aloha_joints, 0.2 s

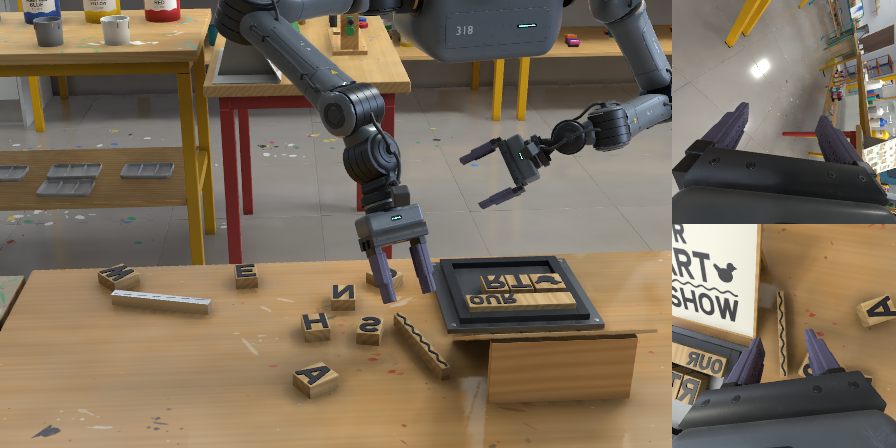R joints 96 61 -119 94 -36 -10 -71, 612 -374 93, 53 11 -84, 19 -98 0, 58. L joints -1 37 -49 128 -62 -14 -107, 115 -41 41, -32 -81 -49, -70 -15 70, 94. Torso joints 350. Base. Camera 1776 -816 760, -88 25 -41, 28 96 -1
[-0.013, 0.646, -0.859, 2.238, -1.078, -0.246, -1.867, 1.00, 1.678, 1.059, -2.073, 1.638, -0.620, -0.176, -1.234, 0.61, 0.350, 0.000, 0.000, 0.000]

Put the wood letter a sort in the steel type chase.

[-0.013, 0.647, -0.859, 2.240, -1.078, -0.246, -1.867, 1.00, 1.636, 1.066, -2.043, 1.627, -0.599, -0.343, -1.060, 0.61, 0.350, 0.000, 0.000, 0.000]
